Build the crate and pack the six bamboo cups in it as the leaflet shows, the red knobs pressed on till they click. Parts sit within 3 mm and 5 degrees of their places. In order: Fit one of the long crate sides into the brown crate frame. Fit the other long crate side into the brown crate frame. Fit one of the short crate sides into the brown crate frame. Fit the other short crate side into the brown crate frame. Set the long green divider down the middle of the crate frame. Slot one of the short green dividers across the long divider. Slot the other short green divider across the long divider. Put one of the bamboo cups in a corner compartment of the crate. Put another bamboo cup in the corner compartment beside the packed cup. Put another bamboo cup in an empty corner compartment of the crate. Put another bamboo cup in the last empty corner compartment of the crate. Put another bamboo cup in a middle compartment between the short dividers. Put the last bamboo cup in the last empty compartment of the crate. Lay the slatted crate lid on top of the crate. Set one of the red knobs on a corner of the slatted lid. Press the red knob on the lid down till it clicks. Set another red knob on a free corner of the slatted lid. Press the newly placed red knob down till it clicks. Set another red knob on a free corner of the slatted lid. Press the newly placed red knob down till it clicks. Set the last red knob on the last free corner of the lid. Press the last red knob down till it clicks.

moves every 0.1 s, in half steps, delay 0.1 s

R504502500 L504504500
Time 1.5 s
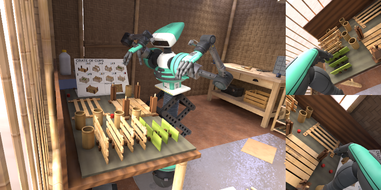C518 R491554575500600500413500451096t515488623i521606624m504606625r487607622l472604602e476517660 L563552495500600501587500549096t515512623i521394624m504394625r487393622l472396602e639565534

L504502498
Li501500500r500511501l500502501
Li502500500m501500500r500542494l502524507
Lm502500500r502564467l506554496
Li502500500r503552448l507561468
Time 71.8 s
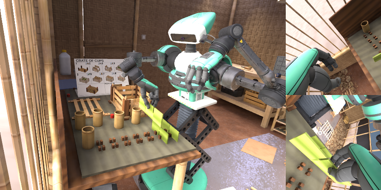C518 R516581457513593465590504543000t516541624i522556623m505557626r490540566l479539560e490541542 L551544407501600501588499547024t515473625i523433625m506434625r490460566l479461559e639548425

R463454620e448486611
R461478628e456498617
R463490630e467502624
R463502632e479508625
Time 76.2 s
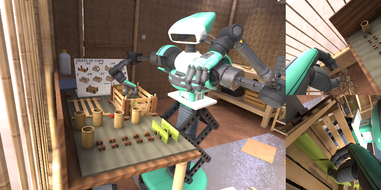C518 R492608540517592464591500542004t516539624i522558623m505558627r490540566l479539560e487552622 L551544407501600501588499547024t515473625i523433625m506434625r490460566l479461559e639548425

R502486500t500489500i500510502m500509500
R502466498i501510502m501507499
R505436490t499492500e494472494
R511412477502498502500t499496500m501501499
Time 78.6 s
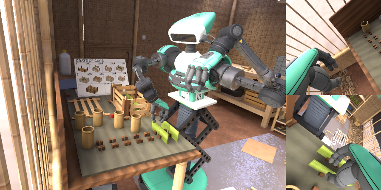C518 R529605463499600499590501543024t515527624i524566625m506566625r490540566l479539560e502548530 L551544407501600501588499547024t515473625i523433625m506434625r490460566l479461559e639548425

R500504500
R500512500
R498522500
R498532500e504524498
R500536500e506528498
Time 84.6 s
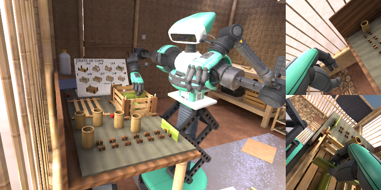C518 R502595535498600504542504409000t516541624i522556623m504556626r490540566l479539560e498544637 L551544407501600501588499547024t515473625i523433625m506434625r490460566l479461559e639548425

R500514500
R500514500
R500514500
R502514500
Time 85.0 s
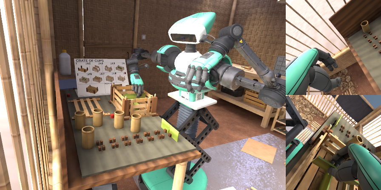C518 R502598534498600504542504409000t516541624i522556623m504556626r490540566l479539560e498544637 L551544407501600501588499547024t515473625i523433625m506434625r490460566l479461559e639548425

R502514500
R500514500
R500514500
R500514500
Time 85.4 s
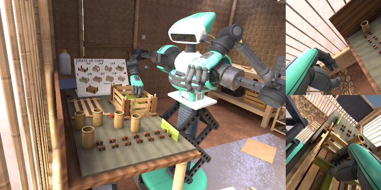C518 R503600534498600504542504409000t516541624i522556623m504556626r490540566l479539560e497545637 L551544407501600501588499547024t515473625i523433625m506434625r490460566l479461559e639548425

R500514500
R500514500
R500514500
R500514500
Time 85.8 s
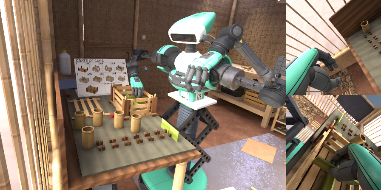C518 R503603534498600504542504409000t516541624i522556623m504556626r490540566l479539560e497546636 L551544407501600501588499547024t515473625i523433625m506434625r490460566l479461559e639548425

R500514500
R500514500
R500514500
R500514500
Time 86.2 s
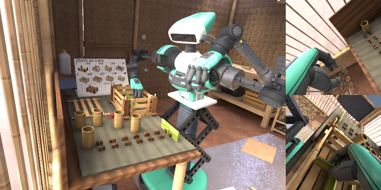C518 R503605534498600504542504409000t516541624i522556623m504556626r490540566l479539560e497546636 L551544407501600501588499547024t515473625i523433625m506434625r490460566l479461559e639548425

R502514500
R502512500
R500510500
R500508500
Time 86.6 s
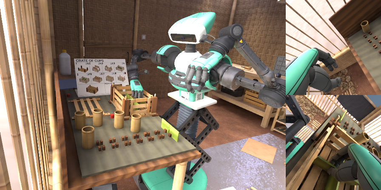C518 R503607534498600504542504409000t516541624i522556623m504556626r490540566l479539560e497547636 L551544407501600501588499547024t515473625i523433625m506434625r490460566l479461559e639548425

hold
hold
hold
Rt499502499i499495498m500499500
Rt500501500i500499500m500499500
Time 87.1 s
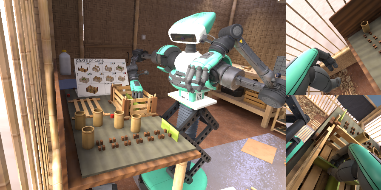C518 R503608534498600503542504409000t516541624i522556623m504556626r490540566l479539560e497547636 L551544407501600501588499547024t515473625i523433625m506434625r490460566l479461559e639548425

Rt500499500i500501500m500501500
R500500500i500502500m500501499
Rt500499499i500503500m500502499
R500498500t500498500i500503500m500503500
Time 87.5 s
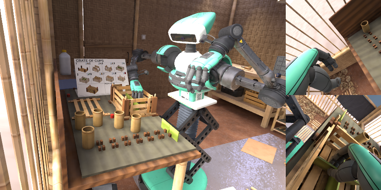C518 R503608534498600504542504409004t516539625i522557623m504558626r490540566l479539560e497547636 L551544407501600501588499547024t515473625i523433625m506434625r490460566l479461559e639548425

R500484500t500489500i501509501m500508500
R502464496500498500500i501510502m501508500
R507430488500492500500t499492500i501508502e489478491
R515406475500482500500i501503501m502502500e475470473
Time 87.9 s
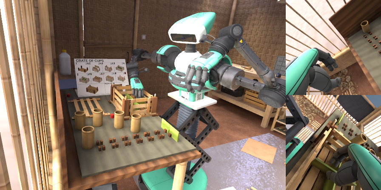C518 R503602534498600504543504410022t516529625i523567624m505565626r490540566l479539560e497546636 L551544407501600501588499547024t515473625i523433625m506434625r490460566l479461559e639548425

R529406450500466500500i501500501
R546424425500448500500t500499500i500498500
R559456405502434498500i500498500
R564486394502428498500e431490332
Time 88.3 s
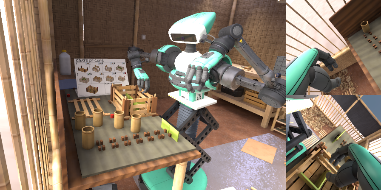C518 R510584522496600503567504426024t515528625i524567625m506566626r490540566l479539560e487541623 L551544408501600501588499547024t515473625i523433625m506434625r490460566l479461559e639548425

R566512392500426498500e452500322
R568528392498424500500e476510319
R570542392498424498500e500522318
R570548392498424498500e526526316
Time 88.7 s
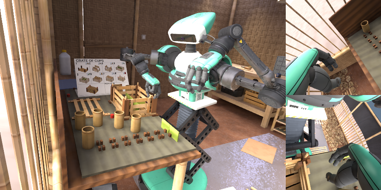C518 R524587500496600502596504472024t515527625i524567625m506566626r490540566l479539560e476542587 L551544407501600501588499547024t515473625i523433625m506434625r490460566l479461559e639549425

R568552392498426500500e550526323
R566552396498428500500e571524334
R559550409498436500500e580520359
R548548427498448500500e580516389
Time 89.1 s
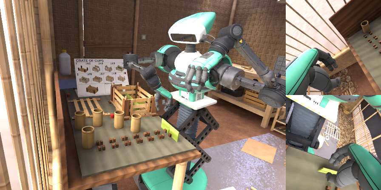C518 R537597478497600500597503524024t515527625i524567625m506566626r490540566l479539560e486547550 L551544407501600501588499547024t515473625i523433625m506434625r490460566l479461559e639548425

R530540454498468500500
R513534481498484500500
R502520496
R498508500
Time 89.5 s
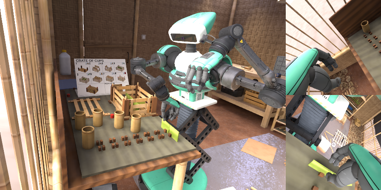C518 R543604469498600499590502544024t515527625i524567625m506566626r490540566l479539560e498551534 L551544407501600501588499547024t515473625i523433625m506434625r490460566l479461559e639548425

hold
hold
R500512500
R500522500
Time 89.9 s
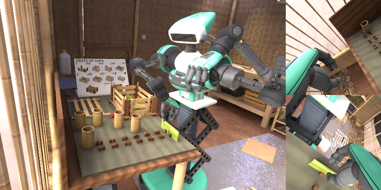C518 R543605469498600499590503544024t515527625i524567625m506566626r490540566l479539560e498552534 L551544407501600501588499547024t515473625i523433625m506434625r490460566l479461559e639548425

R500532500
R500536500500500502500 L500502500
R500532500
R500522502
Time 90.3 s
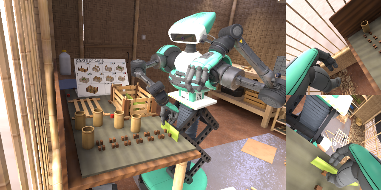C518 R543611469497600499590503544024t515527625i524567625m506566626r490540566l479539560e499554534 L551544407501600501588499547024t515473625i523433625m506434625r490460566l479461559e639548425

R500512502
R500506500
hold
R500502500
Rt501508500i498496500m498495500
